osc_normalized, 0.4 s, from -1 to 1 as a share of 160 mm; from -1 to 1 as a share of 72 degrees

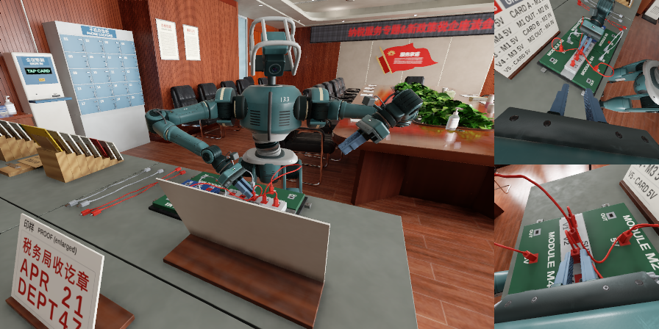R 412 -56 75, 27 74 -62, 94 -33 1, 15. L 429 249 268, 0 -73 -69, -100 0 0, 30. Base. Camera 1176 31 512, -92 -12 -38, -12 99 -1

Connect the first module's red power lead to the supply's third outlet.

[0.000, 0.000, 0.022, 0.000, 0.000, 0.000, 1.00, 0.000, 0.000, 0.000, 0.000, 0.000, 0.000, 0.46, 0.000, 0.000, 0.000]
